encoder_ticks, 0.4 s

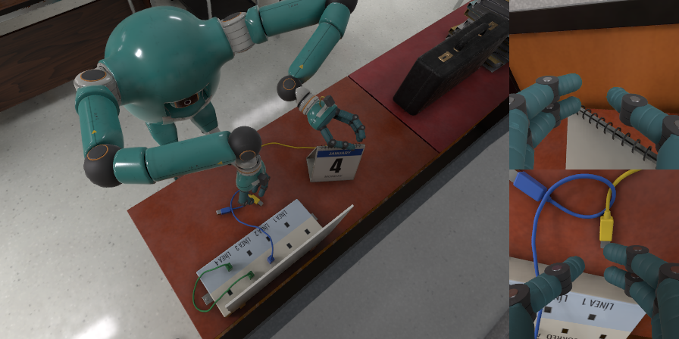R joints 136 44 -76 82 98 -92 -44, 576 -2 77, 13 4 -99, -39 92 -1, 16, tips 0 -17 146, 12 16 146, -12 16 147. L joints 155 88 -123 136 16 -84 -166, 613 295 161, 95 27 -14, 25 -96 -15, 22, tips 0 20 145, 12 -19 146, -12 -19 147. Torso joints 272. Base. Camera 839 -189 844, -38 27 -89, 54 84 2
3592,2544,1179,2984,3164,1002,1549,16,0,-17,146,12,16,146,-12,16,147,3810,3047,645,3600,2229,1093,155,22,0,20,145,12,-19,146,-12,-19,147,272,0,0,2048

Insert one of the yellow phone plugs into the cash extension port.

3574,2519,1172,2978,3151,1024,1582,17,0,-17,145,12,16,147,-12,16,146,3801,3052,653,3600,2224,1093,151,22,0,21,145,12,-19,146,-12,-20,147,273,0,0,2048
